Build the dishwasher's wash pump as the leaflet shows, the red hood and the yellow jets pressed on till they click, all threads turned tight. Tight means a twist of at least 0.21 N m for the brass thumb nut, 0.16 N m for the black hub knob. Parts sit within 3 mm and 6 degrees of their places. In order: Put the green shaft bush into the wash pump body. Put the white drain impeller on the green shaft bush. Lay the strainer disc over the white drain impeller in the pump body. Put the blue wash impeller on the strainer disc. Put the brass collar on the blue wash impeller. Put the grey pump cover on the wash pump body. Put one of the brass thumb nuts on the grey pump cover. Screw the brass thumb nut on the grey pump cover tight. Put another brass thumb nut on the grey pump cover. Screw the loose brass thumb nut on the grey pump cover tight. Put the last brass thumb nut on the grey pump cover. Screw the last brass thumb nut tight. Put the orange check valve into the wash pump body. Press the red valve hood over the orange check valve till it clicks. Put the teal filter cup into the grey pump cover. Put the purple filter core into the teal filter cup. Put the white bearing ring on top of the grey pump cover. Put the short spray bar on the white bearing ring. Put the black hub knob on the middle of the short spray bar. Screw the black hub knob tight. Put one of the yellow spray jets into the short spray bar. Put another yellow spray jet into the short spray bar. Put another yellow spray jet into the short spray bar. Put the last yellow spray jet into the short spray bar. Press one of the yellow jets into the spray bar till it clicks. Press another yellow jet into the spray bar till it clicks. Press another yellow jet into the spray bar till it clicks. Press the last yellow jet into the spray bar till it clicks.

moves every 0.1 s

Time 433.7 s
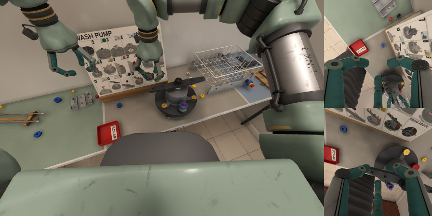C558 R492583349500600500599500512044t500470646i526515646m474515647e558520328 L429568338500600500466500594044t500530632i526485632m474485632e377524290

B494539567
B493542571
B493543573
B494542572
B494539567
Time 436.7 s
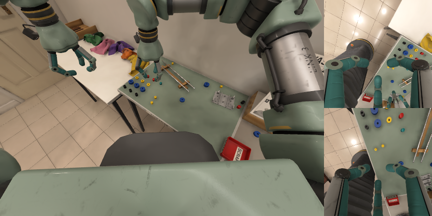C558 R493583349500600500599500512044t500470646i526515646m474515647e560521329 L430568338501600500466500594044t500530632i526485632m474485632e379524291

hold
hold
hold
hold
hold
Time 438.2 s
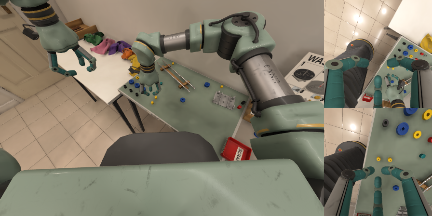C558 R489615350500600500577500564018t500483645i514508644m486508644e555539333 L430568338501600500466500594044t500530632i526485632m474485632e379524291

R500522498500490500500t500497501i503502502m496502502
R501512499501495501500
R501506499t500496502
hold
R501499499500500500500
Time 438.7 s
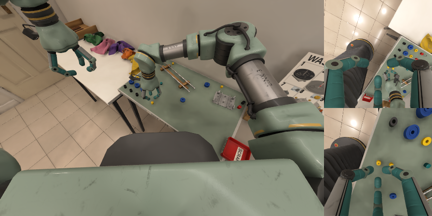C558 R489622350500600500570500571024t500480646i517510646m482510646e555543334 L430568338501600500466500594044t500530632i526485632m474485632e379524291

hold
hold
hold
R502508499
R502518500
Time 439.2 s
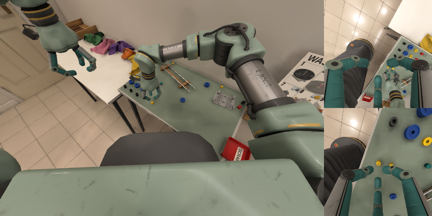C558 R489624350500600500570500571025t500480646i517510646m482510646e555544334 L430568338501600500466500594044t500530632i526485632m474485632e379524291

R502528501
R501529501
R501525500
R501518499
R501511498
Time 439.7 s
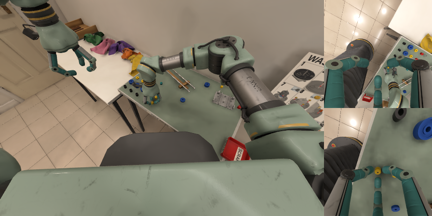C558 R489635350500600500570500571025t500480646i517510646m482510646e553552334 L430568338501600500466500594044t500530632i526485632m474485632e379524291

R501506498
hold
R501500499
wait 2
R501499499t500505500i497498500m504498500
R501500499
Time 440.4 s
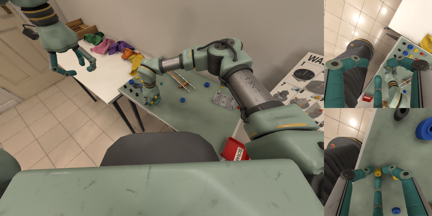C558 R489637350500600500570500571023t500481646i517510646m483510646e553553334 L430568338501600500466500594044t500530632i526485632m474485632e379524291

Rt500505500i497498500m504498500
Rt500505500i496498500m504498500
Rt500505500i496498500m504498500
Rt500505500i496498500m504498500
Rt500502498i497498498m503498498
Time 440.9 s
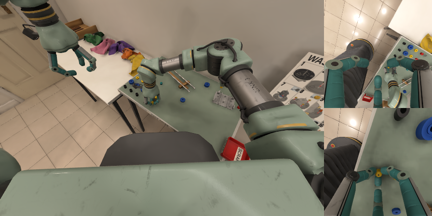C558 R489637350500600500570500571013t500487647i513508647m487508647e553553334 L430568338501600500466500594044t500530632i526485632m474485632e379524291

R502497499t500505496i493495495m507495495
R502488499t500507496i491494494m510494494
R504476499i491495495
R510464498500502500500i492496496
R519458498500506500500
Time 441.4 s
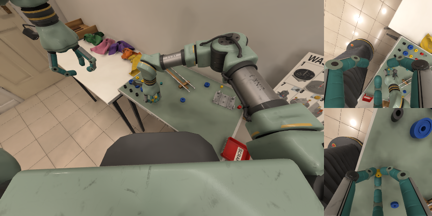C558 R490630350500600500570500571011t500488646i512507646m488507646e555548334 L430568338501600500466500594044t500530632i526485632m474485632e380524291

R532459498500514500500
R543465497500521500500e544481496
R555474497500530500500e554488493
R563481497500536500500e561493489
R570488497499543500500e564500485
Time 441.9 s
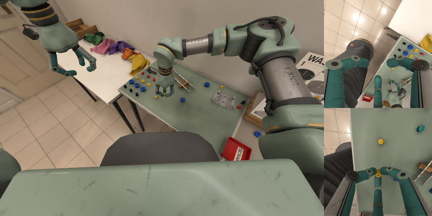C558 R507616350500600501588500547011t500488646i512507646m488507646e577539331 L430568338501600500466500594044t500530632i526485632m474485632e379524291

R574492496499547500500e566504480
R576496496500550500500e565505475
R577498496500550500500
R577498496500549500500
R575497496500546499500
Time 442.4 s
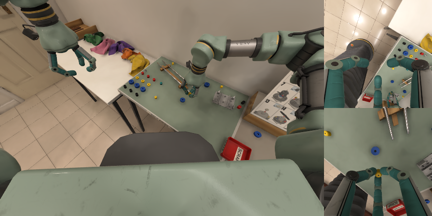C558 R544614348499600501594501465011t500488646i512507646m488507646e608541318 L430568338501600500466500594044t500530632i526485632m474485632e379524291

R570497496499540499500
R561498497500532499500
R547498497500522500500
R532498498500514500500
R517498499
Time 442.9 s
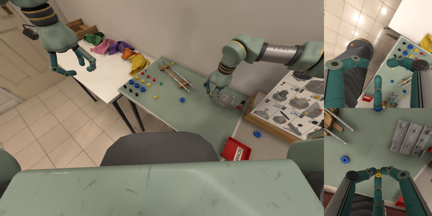C558 R570613347499600500567501426011t500488646i512507646m488507646e625543304 L430568338501600500466500594044t500530632i526485632m474485632e379524292

hold
R501499499500500499500
hold
hold
hold
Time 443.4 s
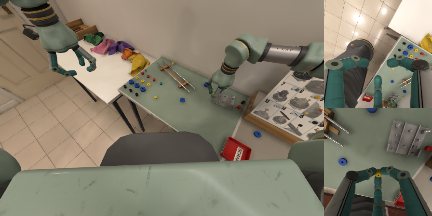C558 R572613347500600500566500425011t500488646i512507646m488507646e626543303 L430568338501600500466500594044t500530632i526485632m474485632e379524291

hold
R499499499
hold
hold
R499498499
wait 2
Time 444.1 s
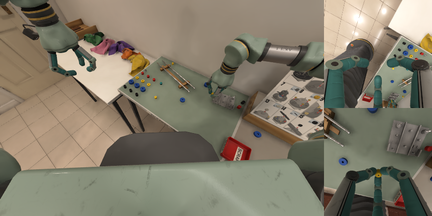C558 R572613348500600500566500425011t500488646i512507646m488507646e625543303 L430568338501600500466500594044t500530632i526485632m474485632e379524291

R500499499 B500500497
B500500489
B500500477
B500500464
B501500453
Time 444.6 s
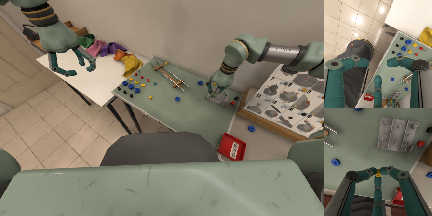C558 R572613348500600500566500425011t500488646i512507646m488507646e624543305 L430568338501600500466500594044t500530632i526485632m474485632e378524289

B501500443
B501500436
B500500429
B501500425
B501500423
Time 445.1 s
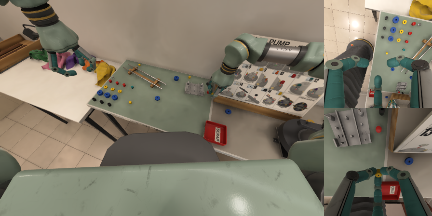C558 R572613347500600500566500425011t500488646i512507646m488507646e623543307 L430568338501600500466500594044t500530632i526485632m474485632e377524288

Ri492497496 B501500423
B500500425
B501500429
B501500435
B501500443
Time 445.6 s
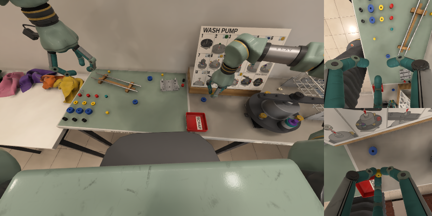C558 R571613347500600500566500425011t500488646i512508646m488507646e624543306 L430568338501600500466500594044t500530632i526485632m474485632e377524289

B500500453
B500500464
B500500476
B500500488
hold
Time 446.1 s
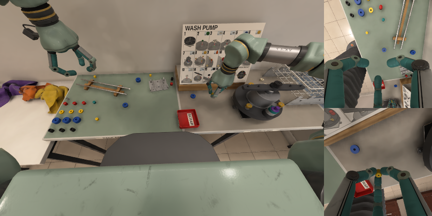C558 R571613348500600500566500425011t500488646i512508646m488507646e625543303 L430568338501600500466500594044t500530632i526485632m474485632e378524291

hold
hold
hold
hold
R500487499
R501474499
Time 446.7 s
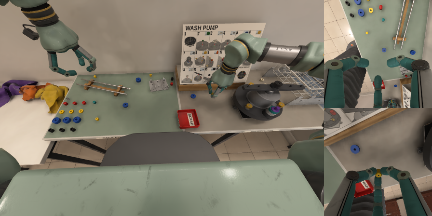C558 R572612347500600500566500425011t500488646i512508646m488507646e625543303 L430568338501600500466500594044t500530632i526485632m474485632e379524291

R505459499i492496496m510496495
R512452498
R522450498
R533453497
R547460497
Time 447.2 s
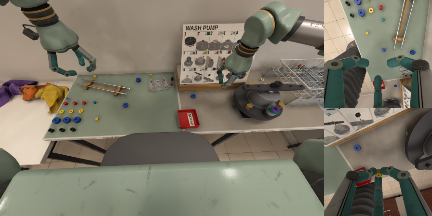C558 R579592347500600500566500425011t500488646i512508646m488508646e629533297 L430568338501600500466500594044t500530632i526485632m474485632e379524291

R559466497
R569473496
R574479496
R577484496
R577486496
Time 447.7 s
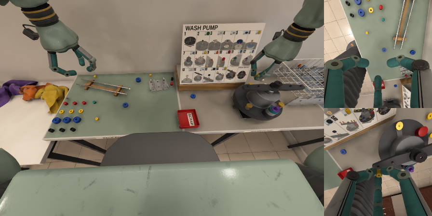C558 R610581346500600500566500425011t500489646i513508646m488508646e637531282 L430568338501600500466500594044t500530632i526485632m474485632e379524292

R577488496
R576489497500499499500
R573493497
R567500497
R554513497
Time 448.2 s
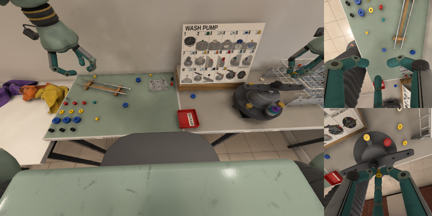C558 R644577345499600500566501425011t500489646i513508646m488508646e640531275 L430568339501600500466500594044t500530632i526485632m474485632e378524292

R539523498
R521526498
R509521499
R501513499
R498507499
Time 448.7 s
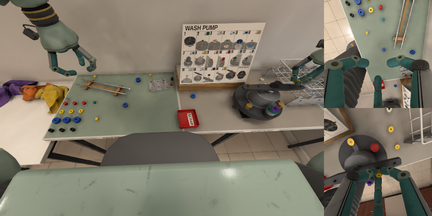C558 R655588345500600500566500425011t500489646i513508646m488508646e641536276 L430568338501600500466500594044t500530632i526485632m474485632e378524292

R498503498
hold
hold
R499498499
hold
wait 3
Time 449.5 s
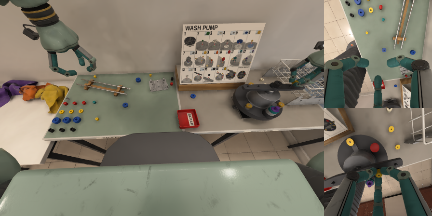C558 R655589345500600500566500425011t500489646i513508646m488508646e641536275 L430568338501600500466500594044t500530632i526485632m474485632e378524292

R498497498i490497496
hold
hold
hold
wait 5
R498501498500500499500t500505497i490495495m510496495
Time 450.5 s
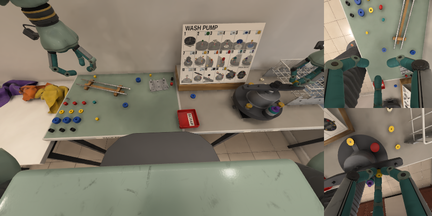C558 R655589345500600500566500425011t500489646i513508646m488508646e641536275 L430568338501600500466500594044t500530632i526485632m474485632e378524292

R497504498499500498500
R497505498
R498504498
R498502499
R499502498
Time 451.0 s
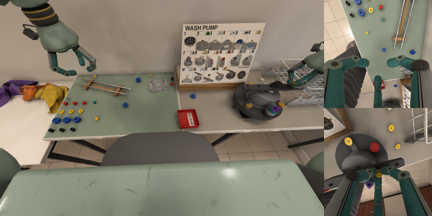C558 R654591344502600499566498425011t500489645i513508646m488508646e641537275 L430568338501600500466500594044t500530632i526485632m474485632e378524292

R499502499
R499502498
R498502499
R498501499
hold
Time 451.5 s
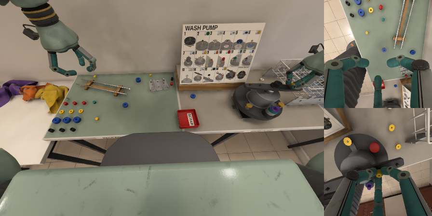C558 R654593344502600499566498425011t500489645i513508646m488508646e641538275 L430568338501600500466500594044t500530632i526485632m474485632e378524292

R499499499
hold
hold
Rt500502499i495498498m505498498 Lt500494500i496502500m504502500
R499497498t500499500i500501500m501500500 L499498499
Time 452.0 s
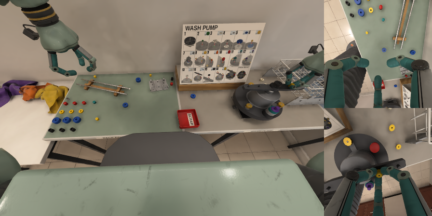C558 R654593344502600499566498425011t500489645i513508646m488508646e642538275 L430568338501600500466500594044t500530632i526485632m474485632e378524292

R499496498t500499500i501501500m499501500 Lt500495500i496502500
R499493498t500497500i502502500m498501500 Lt500497500i496502500m504502500
R498484499t500496500i503502500m497502500 Lt500497500i496503500m504502500
R494473499t500491501i507504500m493504500 Li496503500m504502500
R484467499t500485501i511506500m488506500 Lt500501500i499501500m500501500
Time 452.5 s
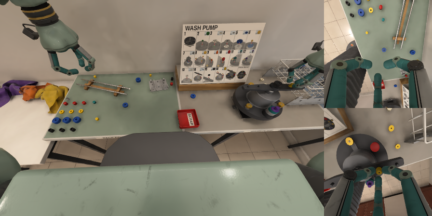C558 R654590344502600499566498425019t500485646i516510647m485510646e641536275 L430568339501600500466500594029t500522633i520489632m480488632e378524292

R472466498e496483503 Lt500498499i496502498m503502498
R455473498t500492500e496485502 Lt500500499i499500500m501501500
R442481499 Lt500497499i496502498m504502498
R432491499 Lt500499501i501500501m500500501
R428496499t500499500 Lt500498500i498501499m502501499
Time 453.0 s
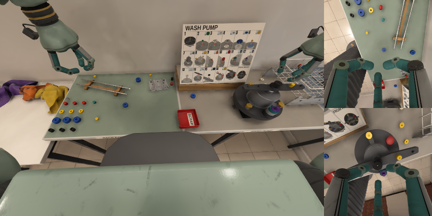C558 R633578345502600499566498425044t500470646i526516647m474515646e640531276 L430568339501600500466500594023t500520632i516491631m484491631e379524292

R432499498 Lt500500501i502499502m499499502
R439499498 Li501499501
R454499499
R468499499
R483499499
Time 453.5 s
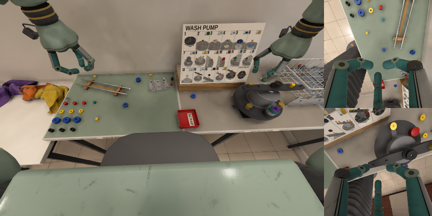C558 R609578345503600499566498425045t500470646i526516647m474515646e637529282 L430568339501600500466500594024t500520633i517490632m483490633e379524292

hold
hold
hold
hold
hold
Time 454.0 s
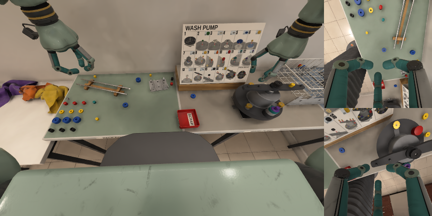C558 R607578345502600499566498425045t500470646i526516647m474515646e637529282 L430568339501600500466500594024t500520633i517490632m483490633e379524292

hold
L498499498
R501499499
hold
L499499499
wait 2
Lt500503502i502499502m497499502
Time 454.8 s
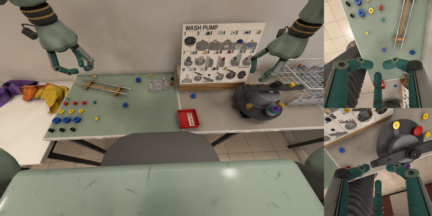C558 R607578345502600499566498425045t500470646i526516647m474515646e637529282 L429568338501600500466500594024t500520633i517490632m483490633e379524291

Lt500515510i514492511m486492511
Lt500532515i533481516m467481516
Lt500547512i546474511m455474511
Lt500543504i540477503m461477502
Lt500526499
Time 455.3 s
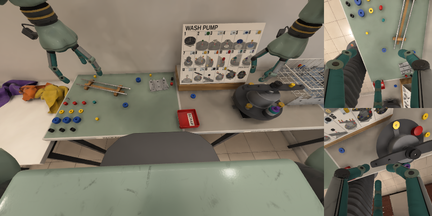C558 R607578345502600499566498425045t500470646i526516647m474515646e637529282 L429568338501600500466500594124t500568649i562464649m439465649e379524291

Lt500514498m490494498
hold
Lt500504499
L497503496t500488500i493504500m508505500
L493509492t500487500i490506500m510506500
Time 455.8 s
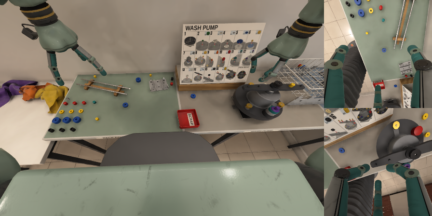C558 R607578345502600499566498425045t500470646i526516647m474515646e637529282 L429568338501600500466500594142t500582647i571459647m429459647e378524291

L488516488t500489499i491505499m509505499
L485520486t500494499i492505499m509505499
L484522485t500495500i491505500m509506500
L484522484t500495500i490506500m510506500
L485523485t500494500i490506500m510506500
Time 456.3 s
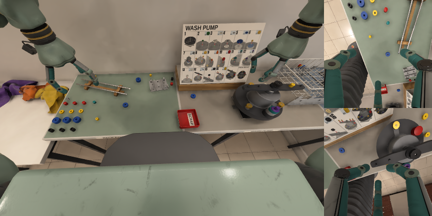C558 R607578345502600499566498425045t500470646i526516647m474515646e637529282 L423577333501600500466500594109t500564647i554469647m447470647e372531285

L485523485t500493500i490505500m510506500
L486524486t500493500i490506500m510506500
L487524487t500492500i490506500m510506500
L489526488t500492500i490506500m510506500
L490527489t500492500i490506500m511506500
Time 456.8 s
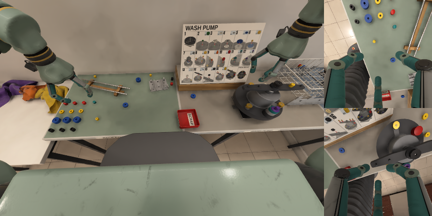C558 R607578345502600499566498425045t500470646i526516647m474515646e637529282 L417589327501600500466500594078t500553647i539478647m462478647e367538278

L490528491t500492500i489506500m511506500
L491528491t500489500i489506500m511506500
L492528492t500488500i489506500m511506500
L494528493t500488500i489506500m511506500
L495529494t500488500i495503500m505503500
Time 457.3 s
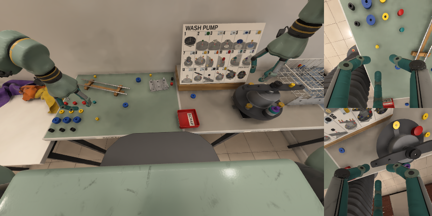C558 R607578345502600499566498425045t500470646i526516647m474515646e637529282 L413603324501600500466500594043t500536647i523487647m478487647e364545273

L496530495500499501500t500488500i495503500m504502500
L496530496t500488500
L497530497t500498499i493504498m506504498
L498527497t500497500i499501500m501501500
L499522498t500497499i497502498m503502498
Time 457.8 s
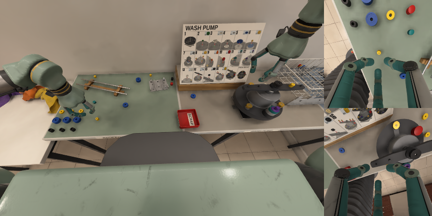C558 R607578345502600499566498425045t500470646i526516647m474515646e637529282 L411617322500600499465500594025t500524646i516491646m484491646e363550271

L500516498t500491498i493504497m507504497
L500510499t500499500i500500499m500499500
L500505499t500500501i503498502m496498502
Li505497502m495497502
hold
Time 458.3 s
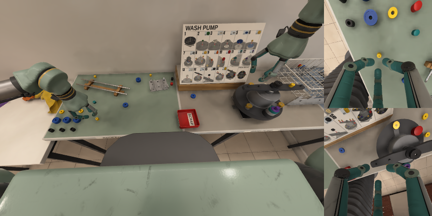C558 R607578345502600499566498425045t500470646i526516647m474515646e637529282 L411622322500600500465500594023t500520647i516490646m483490646e363552272

hold
hold
hold
L501499499
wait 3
L500508500
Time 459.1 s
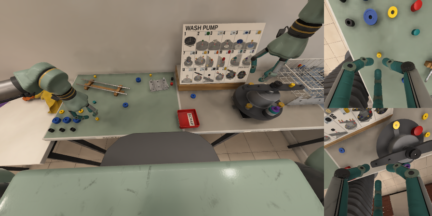C558 R607578345502600499566498425045t500470646i526516647m474515646e637529282 L412622322500600500465500594024t500520647i518490647m482490647e363552272

L501518501e502504506
L501527501
L501529501
L500525500
L500519500
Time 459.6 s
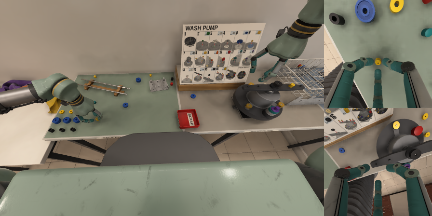C558 R607578345502600499566498425045t500470646i526516647m474515646e637529282 L412634323500600499465501594024t500520647i518490647m482490647e365556274

L500511499
L500506499
hold
hold
hold
L500500499t500496500i497502500m503502500
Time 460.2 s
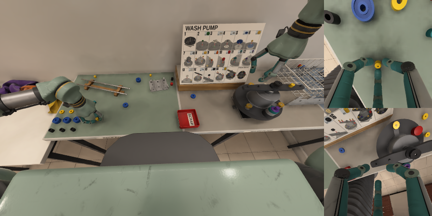C558 R607578345502600499566498425045t500470646i526516647m474515646e637529282 L412637323500600500465500594024t500520647i518490647m483490647e365558275

Lt500495500i496502500m504502500
L500500499t500495500i496502500m504502500
Lt500495500i496503500m504503500
Lt500495500i496503500m504503500
Lt500497500i498501500m502501500
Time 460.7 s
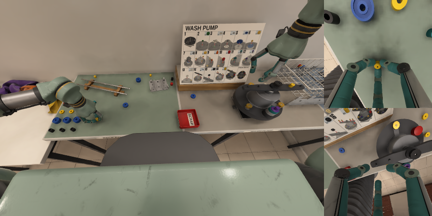C558 R607578345502600499566498425045t500470646i526516647m474515646e637529282 L412637323500600500465500594013t500513647i513492647m487493647e365558275

Lt500497498i496502497m504502497
L500498499t500494496i491505495m508505495
L500491499t500493496i490506494m510506494
L502480500
L507470503
